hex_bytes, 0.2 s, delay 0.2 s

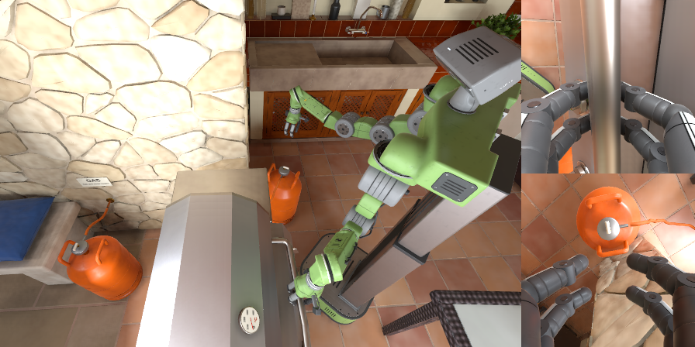R 206 951 1124, 0 100 0, -52 0 -86, 35, tips 19 -26 147, 18 25 147, -18 26 147, -18 -25 146. L 149 951 218, -25 96 -10, -97 -25 -6, 9, tips 18 10 146, 18 -15 146, -18 -17 146, -18 6 145. Camera 1860, 2 77 64, 100 -2 0

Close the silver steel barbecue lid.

7F5809804800800801B8180080080080080080080080080080080080080181280A800800801BDC8007ED80280082D801800827800800800800
